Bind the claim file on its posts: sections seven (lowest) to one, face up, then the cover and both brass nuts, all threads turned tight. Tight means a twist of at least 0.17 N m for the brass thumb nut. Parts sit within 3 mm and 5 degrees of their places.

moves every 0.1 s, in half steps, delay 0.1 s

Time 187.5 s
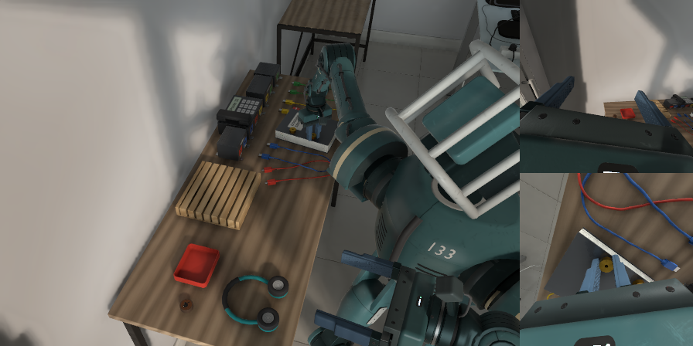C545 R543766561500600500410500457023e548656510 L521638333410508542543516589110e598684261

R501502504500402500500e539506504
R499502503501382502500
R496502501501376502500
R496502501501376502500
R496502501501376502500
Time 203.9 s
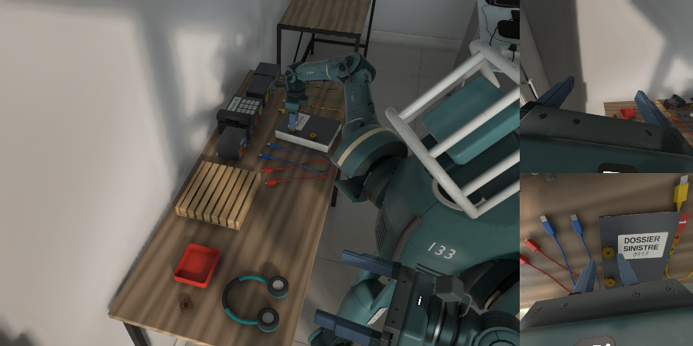C545 R526756569500600500521500598038e562667512 L521638333410508542543516589110e598684261

R499504503500402500500
R499504503500404500500
R499504503500404500500
R498506501500404500500
R499506503502404499500
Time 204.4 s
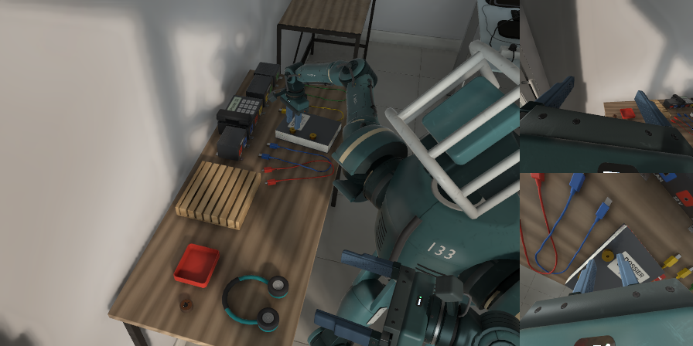C545 R526757569500600500439500579038e564671513 L521638333410508542543516589110e598684261

R499504503501404502500
R499504503501402502500
R498504501500402500500e506518500
R498506501502406499500
R499506503500424500500
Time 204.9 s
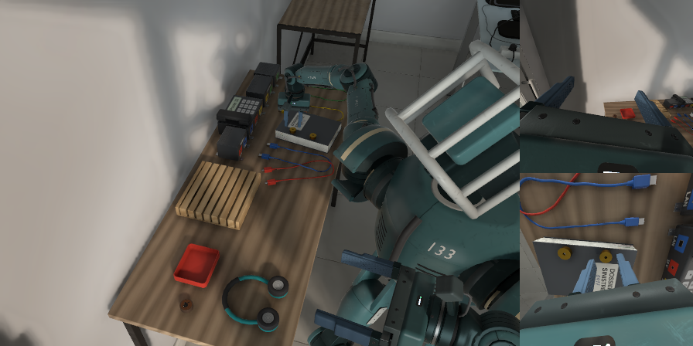C545 R525759570500600500400500505038e565675513 L521638333410508542543516589110e598685261

R499504503500444500500
R498504501500468500500
R498504501
hold
hold
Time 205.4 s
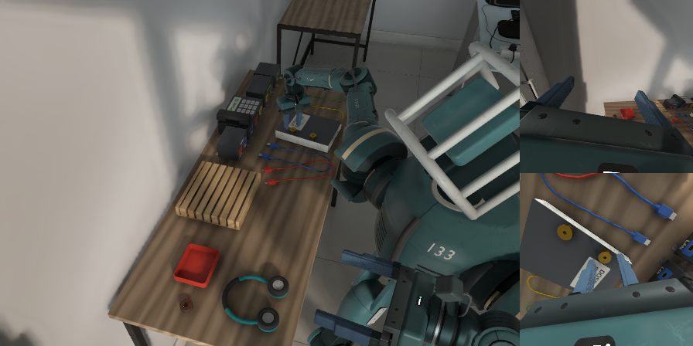C545 R525760570500600500407500463038e565677513 L521638333410508542543516589110e598685261

hold
R504510499
R506522498
R504528499
R500524500
R499516498
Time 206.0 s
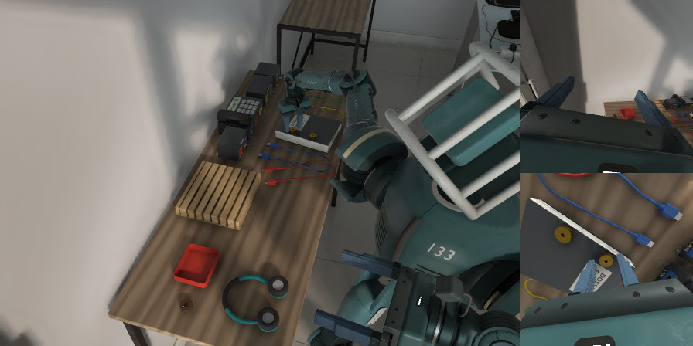C545 R525763570500600500407500463038e564679513 L521638333410508542543516589110e598685261

hold
hold
hold
R500500500500508500462
R500500500500522500500
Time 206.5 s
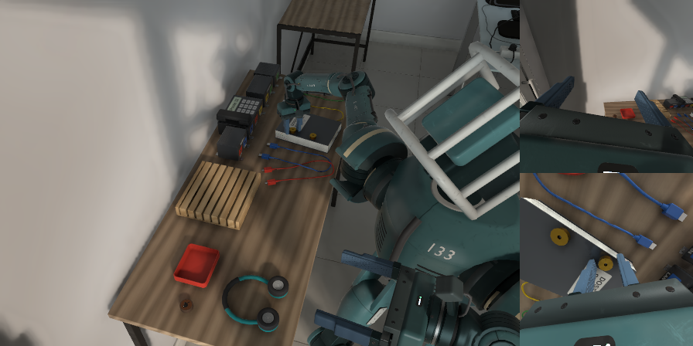C545 R525765570500600500407500463038e564681512 L521638333410508542543516589110e598685261

R500500500500556500500
R500500500500590500500
R500502500498610501500
R500502500498616501500e494500502
R500504500499616498500
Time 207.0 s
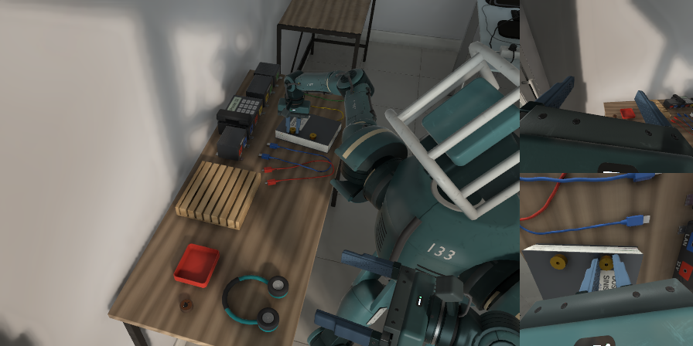C545 R526765570500600500404500530023e563679513 L521638333410508542543516589110e598685261

R499506498499614498500
R499506498500614500500
R499508498498614501500
R499508498498616501500
R499508498497616499500
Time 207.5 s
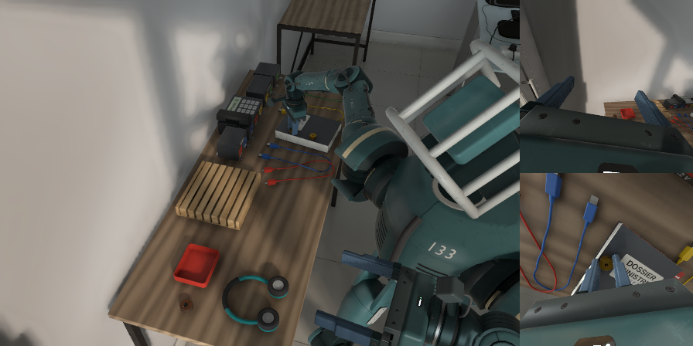C545 R525766570499600500475500597023e561677513 L521638333410507542543516589110e599684261

R499508498497614499500
R501508497497614499500
R501508497497614499500e492498501
R501508497497616499500
R501508497497616499500
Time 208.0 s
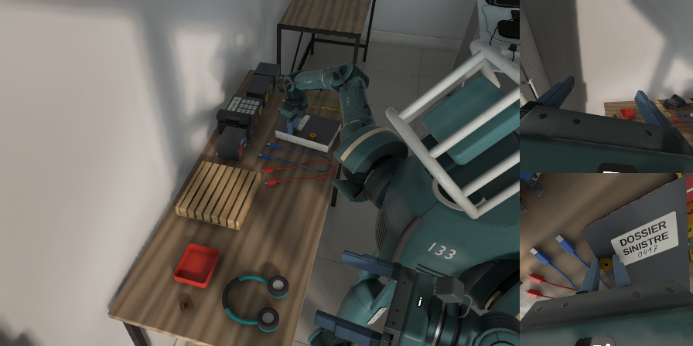C545 R525766570500600500570500572023e558674513 L521638333410508542543516589110e598684261

R501508496497616499500
R501508496497614499500
R501508496497606499500
R501508496497570499500
hold
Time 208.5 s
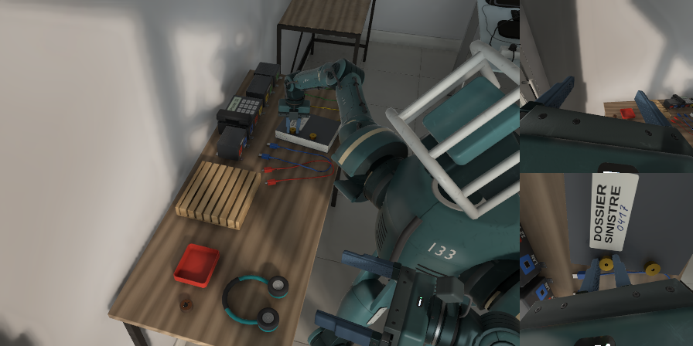C545 R525766570499600501598501483023e555671513 L521638333410508542543516589110e598684261

R499508496497506499500
hold
hold
R501508496498544501500
R501510496498586501500
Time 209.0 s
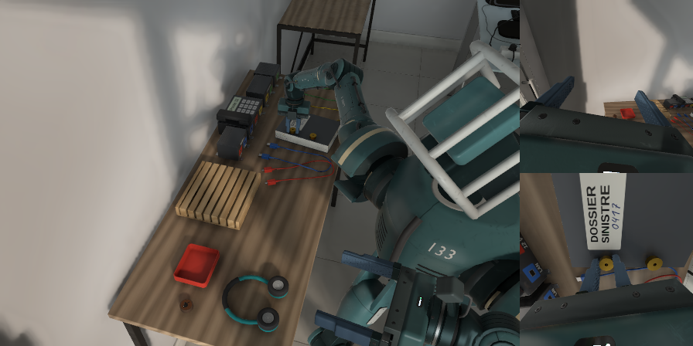C545 R525766570500600500597500475023e554671513 L521638333410508542543516589110e598684261

R501510497497608499500
R501508497497604499500e485496499
R502506499499568498500e494500500
hold
hold
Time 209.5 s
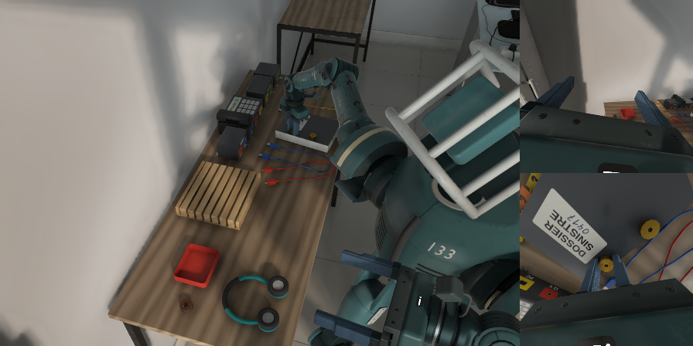C545 R525766570500600501553501415023e551669513 L521638333410508542543516589110e598684261

hold
R501506497497546499500
R501506497497588499500
R501506496497610499500e484494497
R504506499497604499500e494500500
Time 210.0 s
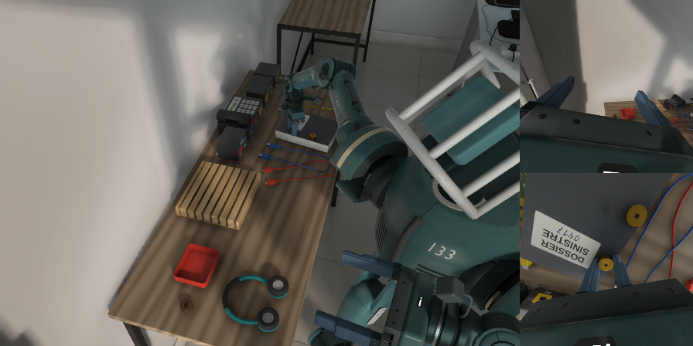C545 R525766570499600501517501402024e549669513 L521638332410508542543516589110e598684261

R506506498497568499500
R505508496497528499500
hold
hold
R505504496497500499515
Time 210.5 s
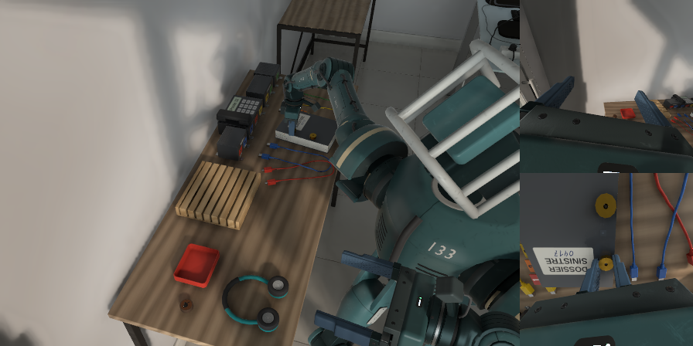C545 R525766570499600501477501403023e548668513 L521638333410508542543516589110e599684261

R505500496
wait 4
R500500500500500500500
hold
hold
R500484500
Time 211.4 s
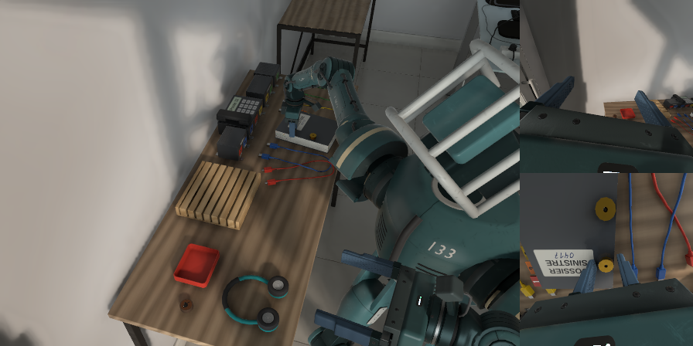C545 R526766570500600500477500403038e548668513 L521638333410508542543516589110e598684261

R506468500500498500500
R534460501500482500500
R558464502500462500500
R552478500500438500500
R530492490501420502500
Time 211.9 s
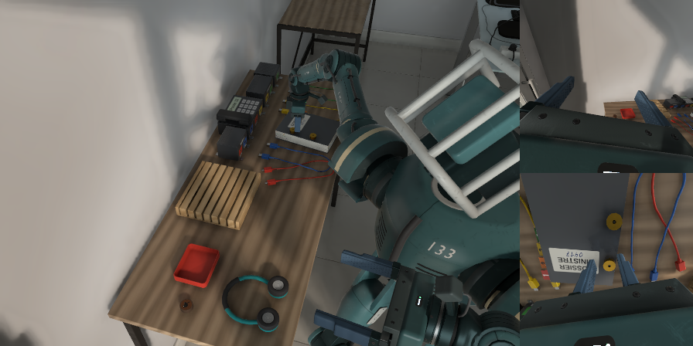C545 R532759570500600500490500401038e553662512 L521638333410508542543516589110e598684261

R515500487501412502500
R515500487500410500500e539502498
R515502487500410500500
R515502487500410500500
R515500487500410500500
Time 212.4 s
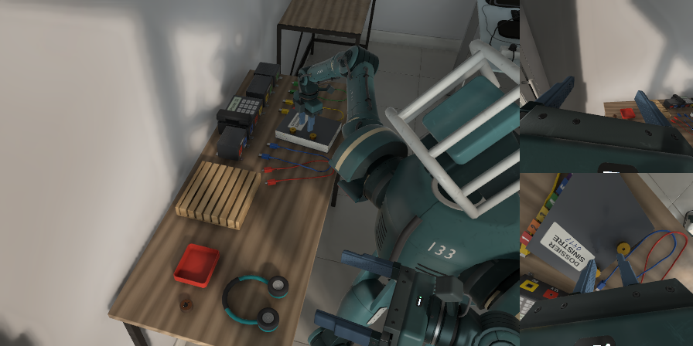C545 R537758567500600500561500421038e564660511 L521638333410508542543516589110e598684261

R515500487500408500500
R513502489501408502500
R510502491501410502500
R508502491500410500500
R504502494500410500500e526516496
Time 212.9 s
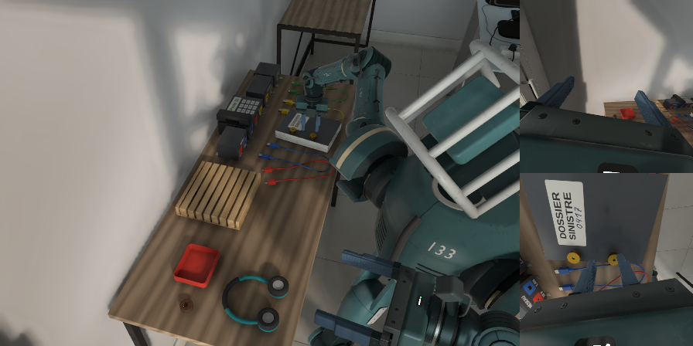C545 R541759564500600500600500490038e571661510 L521638333410508542543516589110e598684261

R504504494501410502500
R504504494501412502500
R504502494500426500500
R504502494502446499500
R504504494500472500500
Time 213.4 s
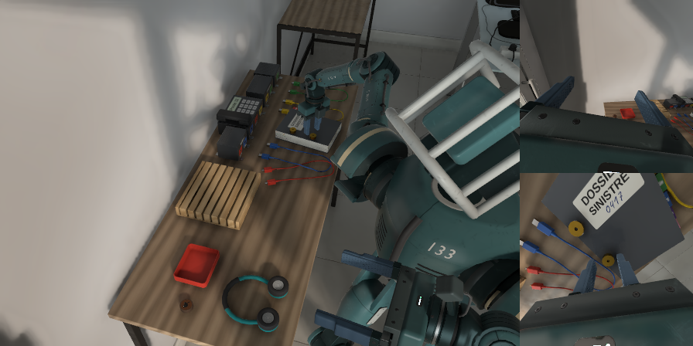C545 R542759562500600500579500562038e577664509 L521638333410508542543516589110e598684261

R502504493
R501502497500500500500
hold
R502500499
hold
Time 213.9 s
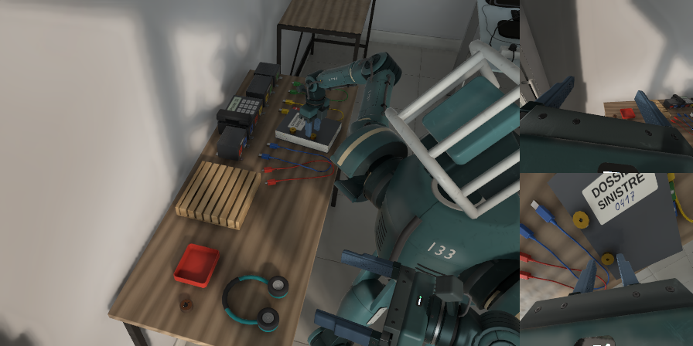C545 R543760561500600500570500571038e578664509 L521638333410508542543516589110e598684261

hold
R504510499
R506520498
R504526499
R502524499
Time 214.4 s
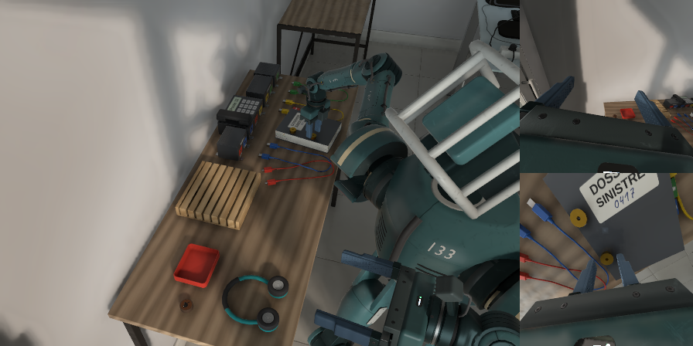C545 R544762561500600500570500571038e578665509 L521638333410508542543516589110e598684261

R500514500
hold
hold
hold
R500500500500508500462
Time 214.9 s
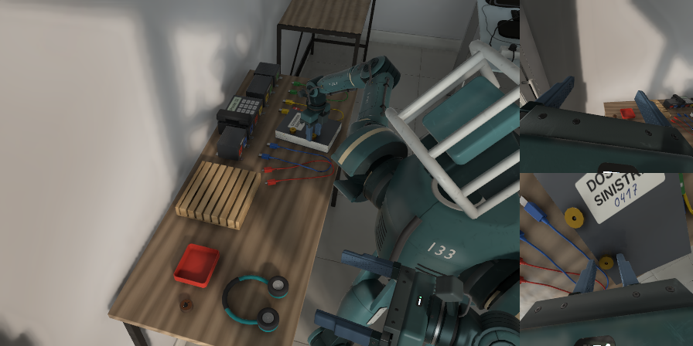C545 R544765561500600500570500571038e578667509 L521638333410508542543516589110e598684261

R500500500500520500500
R500502500500548500500
R500502500500574500500e490494503
R500504500498588501500
R502506499498590501500
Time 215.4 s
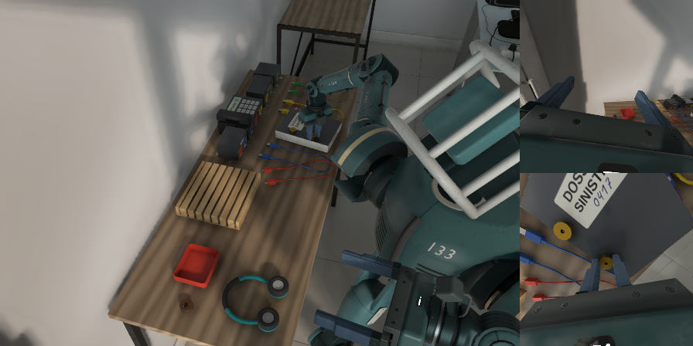C545 R544765561500600500592500539023e576666510 L521638333410508542543516589110e598684261

R502506499499592498500
R502508499499588498500
R502506499499556498500
R502506499500522500500
hold
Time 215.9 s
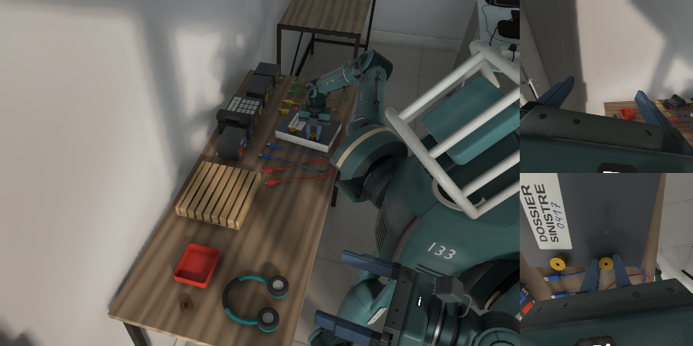C545 R543766561500600500597500475023e572663510 L521638333410508542543516589110e598684261

hold
R502504499497538499500e496502501
R502504499497576499500
R503504501499596498500
R504504501499600498500
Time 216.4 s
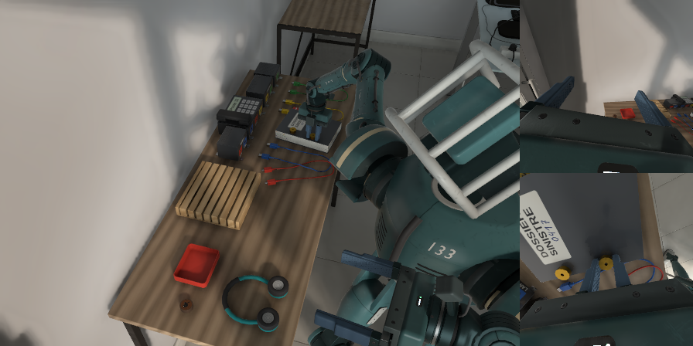C545 R543766561500600500583500444024e571662511 L521638333410508542543516589110e598684261

R504504499499600498500
R504504499497600499500
R503504497497598499500e475490500
R503502497497598499500
R501502497497600499500
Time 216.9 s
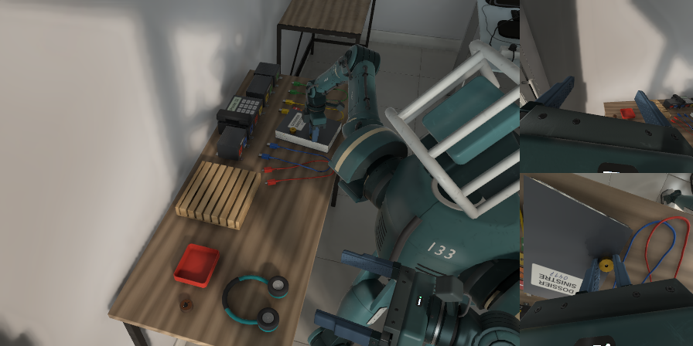C545 R544766561500600500511500401024e564659511 L521638333410508542543516589110e598684261

R501502497497594499500
R501502497500560500500
R501502497500524500500
hold
hold
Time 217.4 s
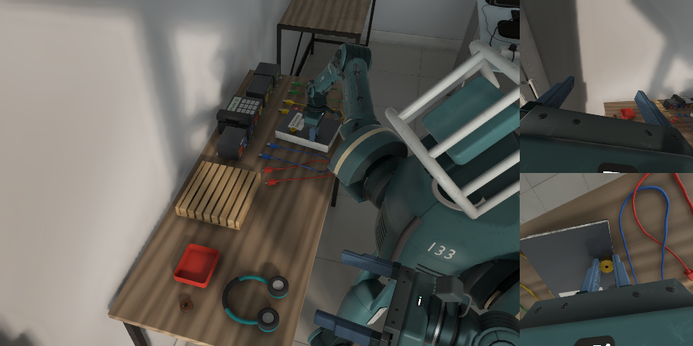C545 R544766561500600500459500409022e558657511 L521638333410508542543516589110e598684261

R499502498500494500510
R499502498500480500508e513504500
R499500498498444501500
R499500503500410500500
R499500503500392500500
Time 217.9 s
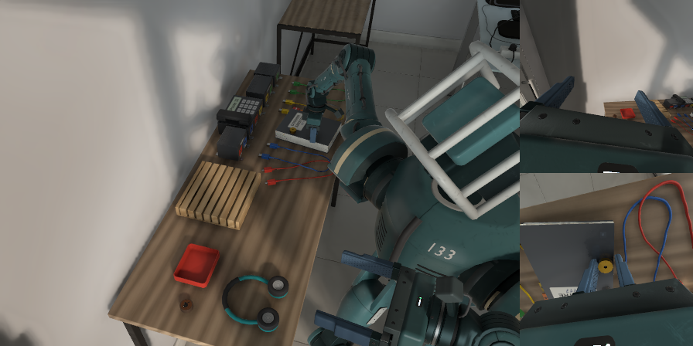C545 R544766561500600500484500401030e560658511 L521638333410508542543516589110e598685261

R498498501501388502500
R500498500501388502500e535514499
R500498500501390502500
R500498500502390499500
R500498500502390499500e530516496
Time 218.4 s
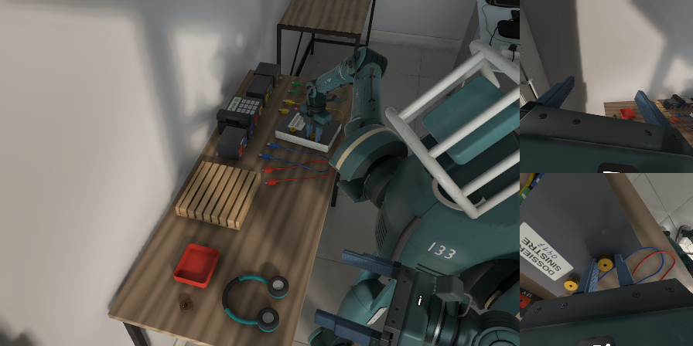C545 R544766561500600500573500432030e568661511 L521638333410508542543516589110e598684261

R498498501501390502500
R500500500501390502500
R501498502500390500500
R500498500500390500500
R500498500500390500500
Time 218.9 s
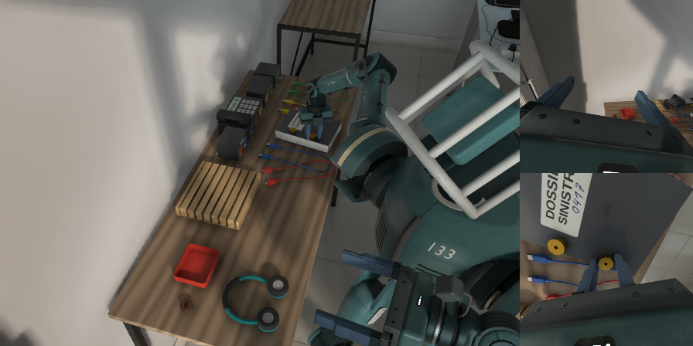C545 R544765561500600500597500523030e575665510 L521638333410508542543516589110e598684261

R500498500501388502500
R500498500501390502500e523520494
R498500501501396502500
R500500500502434499500
R500500500502474499500
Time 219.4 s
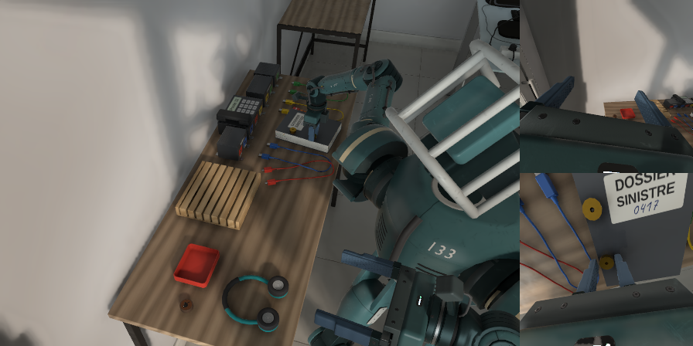C545 R544765561500600500538500593030e580670509 L521638333410508542543516589110e598684261

hold
hold
R500500500498508501470
R500500500498520501500
R500500500500552500500
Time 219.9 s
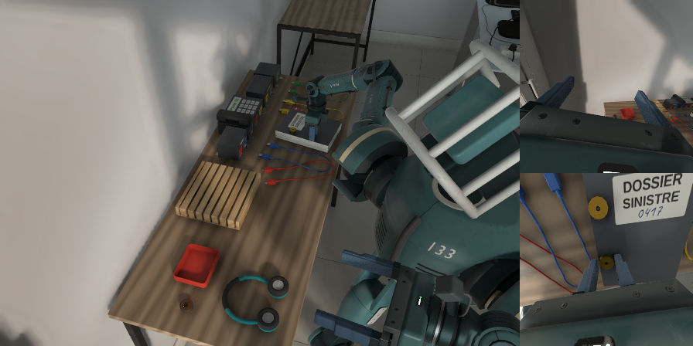C545 R544765561500600500537500593025e580670509 L521638333410508542543516589110e598684261

R499502498500580500500
R500504500499596498500
R500504500497600499500e486492502
R500506500500602500500
R500508500500594500500
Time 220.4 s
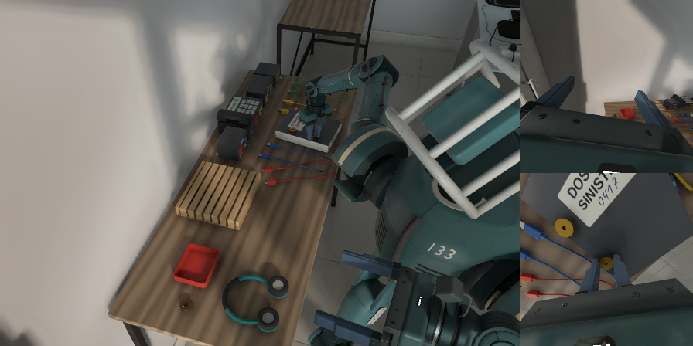C545 R544765561500600500590500544023e577667510 L521638333410508542543516589110e598684261

R502506499499560498500
R500506500500526500500
R500504500500506500500
hold
R502504499498508501500
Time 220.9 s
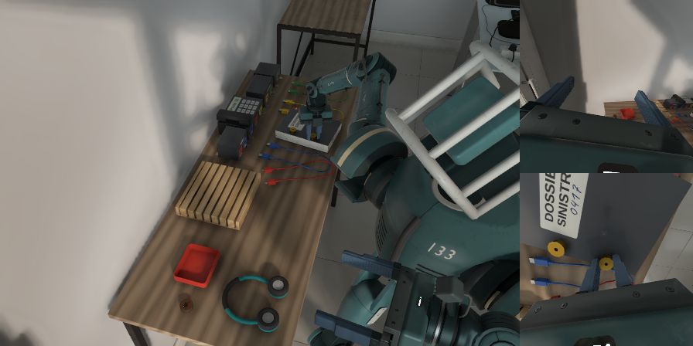C545 R544766561500600500600500509024e575665510 L521638333410508542543516589110e598684261

R502506499498544501500
R502506499497584499500
R503506501499606498500e476486504
R503504501499602498500
R503504501499566498500
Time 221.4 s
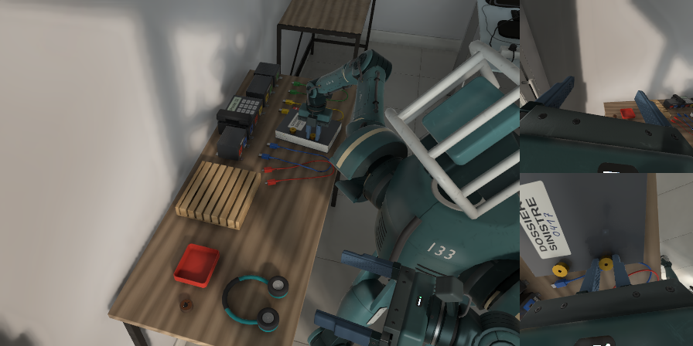C545 R543766561499600500588501453023e572663510 L521638333410508542543516589110e598684261

R504502499499528498500
R504502499
hold
R504502499500500500514
hold
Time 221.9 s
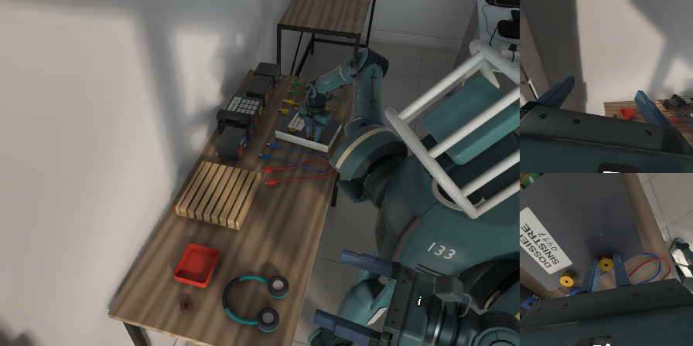C545 R543766561500600500577500436024e569662511 L521638333410508542543516589110e598684261

R502500499
R500500500
hold
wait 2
R500484500
R500466500
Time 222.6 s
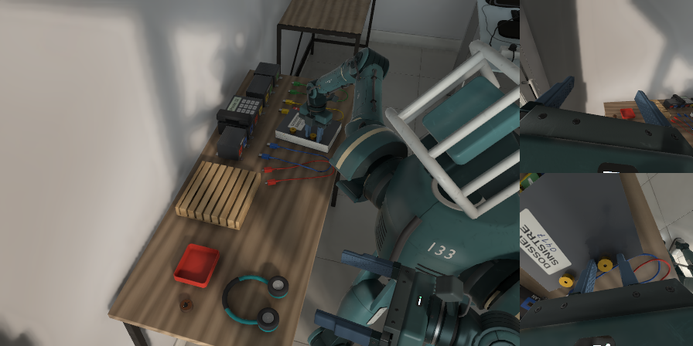C545 R544766561500600500577500436038e570662511 L521638333410508542543516589110e598684261

R502444499502500499500
R501430496506500500500e517444482
R503428491517500501500
R501436485528502503500e501408464
R502444480533500504500e476398458
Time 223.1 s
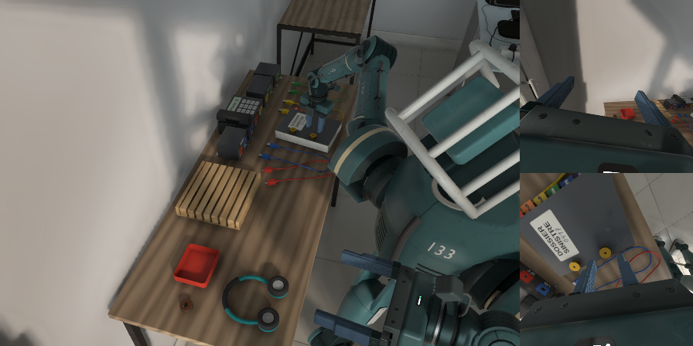C545 R544752560500600506577504437038e572649507 L521638333410508542543516589110e598684261

R502448480533500504500e454404456
R503452482530500503500e441416456
R503456482528502503500
R502466487522500503500
R501476491515500501500
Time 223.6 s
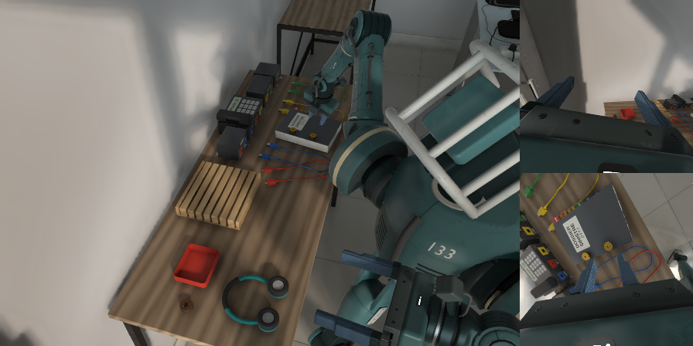C545 R544739555497594534577524440038e561626495 L521638333410508542543516589110e598684261

hold
R499498498502500499500
hold
hold
hold
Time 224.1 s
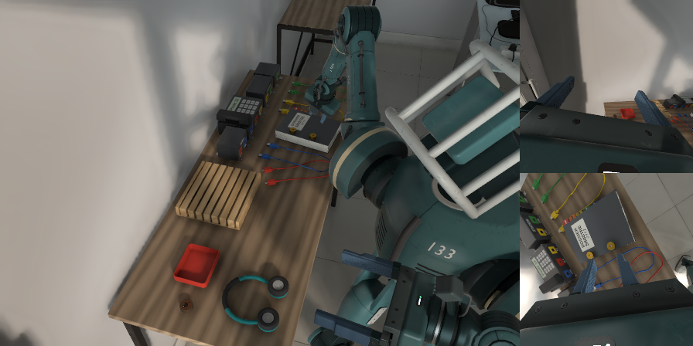C545 R544736554496591541576529442038e555622492 L521638333410508542543516589110e598684261

hold
hold
hold
hold
hold
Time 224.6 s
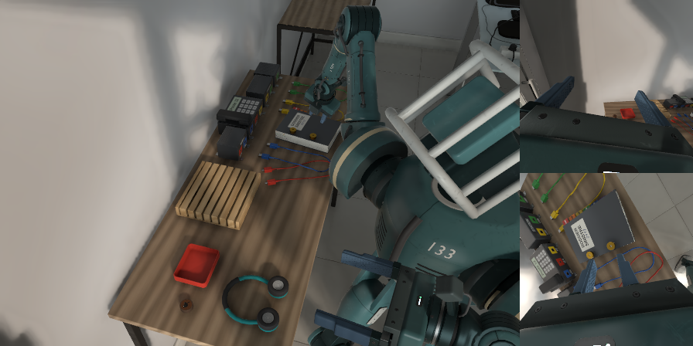C545 R544736554496591541577529442038e555622492 L521638333410508542543516589110e598684261

hold
hold
hold
hold
hold
